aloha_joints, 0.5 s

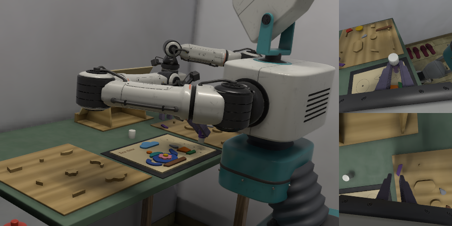R joints 94 32 -87 78 -87 96 62, 543 -189 56, -1 0 -100, -28 -96 0, 25. L joints 90 32 -93 123 -82 42 -12, 315 -95 73, -10 -72 -69, -99 14 0, 23. Torso joints 217. Camera -374 1050 469, 57 -78 -25, -79 -60 9
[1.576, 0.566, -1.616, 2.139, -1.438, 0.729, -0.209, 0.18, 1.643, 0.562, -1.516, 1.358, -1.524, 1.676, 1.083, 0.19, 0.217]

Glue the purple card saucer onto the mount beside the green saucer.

[1.575, 0.559, -1.616, 2.137, -1.445, 0.725, -0.202, 0.00, 1.625, 0.565, -1.529, 1.303, -1.548, 1.652, 1.148, 0.19, 0.217]
